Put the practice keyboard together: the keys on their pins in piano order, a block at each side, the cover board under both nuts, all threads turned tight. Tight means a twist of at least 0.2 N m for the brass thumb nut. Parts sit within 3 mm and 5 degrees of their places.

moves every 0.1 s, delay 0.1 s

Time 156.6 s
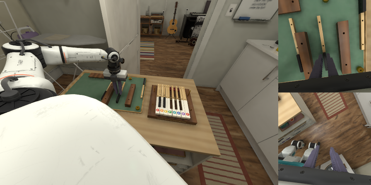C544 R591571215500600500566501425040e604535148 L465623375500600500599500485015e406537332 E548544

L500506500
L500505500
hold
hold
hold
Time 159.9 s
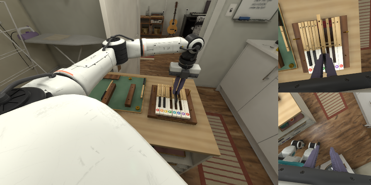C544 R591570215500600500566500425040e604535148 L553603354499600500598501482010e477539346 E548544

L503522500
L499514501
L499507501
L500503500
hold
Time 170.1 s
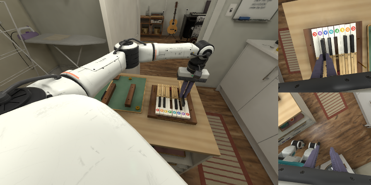C544 R591571215500600500566501425040e604535148 L562609353500600500402500518010e488540342 E548544

L500507500500500500500
hold
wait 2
L500501500
L500503500
L500505500
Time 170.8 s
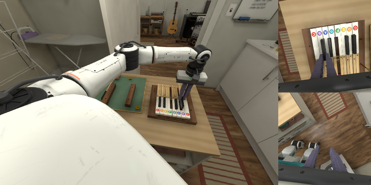C544 R591571215500600500566501425040e604535148 L562612353500600500402500518010e488542342 E548544

L500505500
L500505500
L500505500
L500505500
L500505500
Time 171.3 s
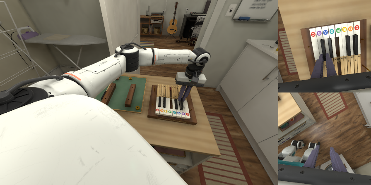C544 R591571215500600500566501425040e604535148 L562615353500600500402500518010e488544341 E548544

L500505500
L500505500
L500504500
L500504500
L500503500
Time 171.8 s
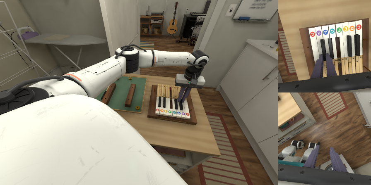C544 R591571215500600500566501425040e604535148 L562618353500600500402500518010e488545341 E548544

hold
hold
L500497500
L500494500
L500491500
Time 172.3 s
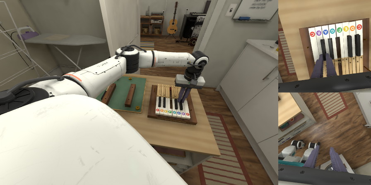C544 R591571215500600500566501425040e604535148 L562618353500600500402500518010e488545341 E548544

L500490500
L500489500
L500489500
L500491500
L500494500
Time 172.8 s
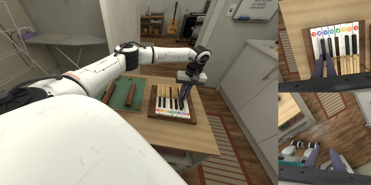C544 R591571215500600500566501425040e604535148 L562612353500600500402500518010e488543342 E548544

hold
hold
hold
L500501500499500500500
L500502500497500500500
L500502500497501501500
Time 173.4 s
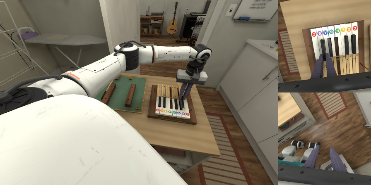C544 R591571215500600500566501425040e604535148 L562611353500600499402500518010e488542342 E548544

L500502500498501501500
L500501500499500500500
hold
hold
L500501500
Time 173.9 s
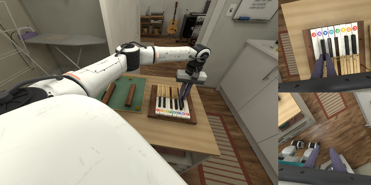C544 R591571215500600500566501425040e604535148 L562612353499600496402500519010e489543341 E548544

L500503500
L499505500
L500505500
L500505501
L500505501
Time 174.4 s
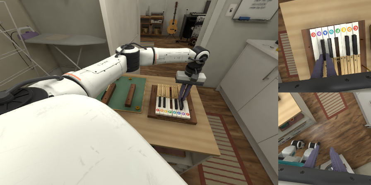C544 R591571215500600500566501425040e604535148 L562614353499600496402500519010e489544341 E548544

L500505500
L500505499
L500505500
L500505500
L500505500
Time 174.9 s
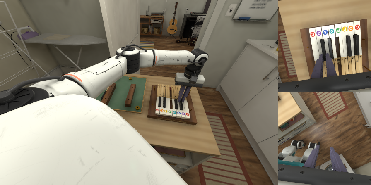C544 R591571215500600500566501425040e604535148 L562617353499600496402500519010e489545341 E548544

L500505500
L500505500
hold
hold
hold
L499501499499500500510
